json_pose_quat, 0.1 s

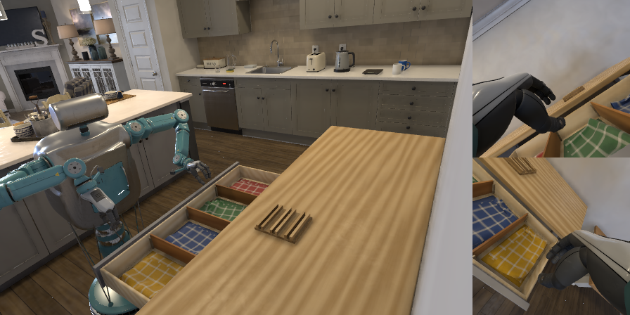R 487 -199 1003, -15 0 -99, 99 1 -15, 35, tips 15 22 124, 21 72 125, 4 72 125. L 472 315 904, 77 -20 -61, -62 0 -78, 42, tips 15 -19 124, 21 -75 125, 4 -75 125. Base. Camera 1412 -599 1616, -56 71 -43, 81 58 -11
{"right": {"position": [0.487, -0.199, 1.003], "rotation": [0.052, -0.703, -0.707, 0.055], "gripper": 0.035, "thumb": [0.015, 0.022, 0.124], "index": [0.021, 0.072, 0.125], "middle": [0.004, 0.072, 0.125]}, "left": {"position": [0.472, 0.315, 0.904], "rotation": [0.241, -0.601, 0.666, -0.370], "gripper": 0.042, "thumb": [0.015, -0.019, 0.124], "index": [0.021, -0.075, 0.125], "middle": [0.004, -0.075, 0.125]}, "base": [0.000, 0.000, 0.000]}

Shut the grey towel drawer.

{"right": {"thumb": [0.015, 0.021, 0.124]}, "left": {"position": [0.435, 0.305, 0.898], "rotation": [0.246, -0.573, 0.666, -0.409], "thumb": [0.016, -0.019, 0.124], "index": [0.021, -0.076, 0.125]}}
